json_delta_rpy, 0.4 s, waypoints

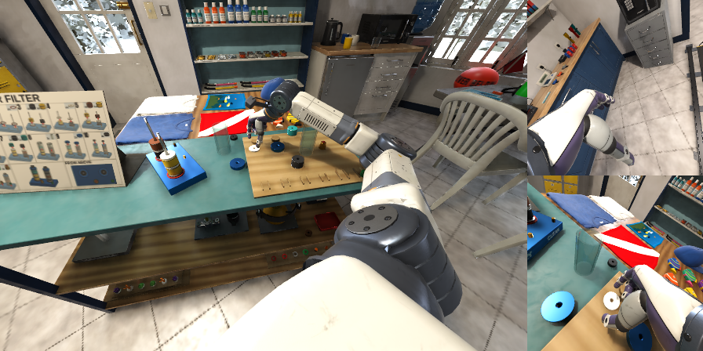R 570 -431 69, 5 22 -97, 97 -24 0, 36, tips 15 11 124, 15 82 126, 7 43 74, -10 40 66, -21 39 60. L 100 731 205, 0 0 -100, 12 -99 0, 96, tips 15 12 123, 21 -106 124, 4 -106 125, -13 -107 122, -28 -104 102. Base. Head -43 44. Camera 110 -56 446, 53 -49 -69, -68 -73 0

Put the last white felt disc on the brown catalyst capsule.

{"right": {"position": {"x": 16.3, "y": -16.0, "z": -47.1}, "rotation": {"roll": 0.0, "pitch": 0.0, "yaw": -0.1}, "thumb": {"thumb_x": 0.5, "thumb_y": 0.1, "thumb_z": 0.0}, "index": {"index_x": 0.0, "index_y": 0.1, "index_z": 0.0}, "middle": {"middle_x": -0.1, "middle_y": -0.2, "middle_z": 0.0}, "ring": {"ring_x": -0.1, "ring_y": 0.0, "ring_z": 0.2}, "little": {"little_x": 0.6, "little_y": 0.1, "little_z": -0.2}}}
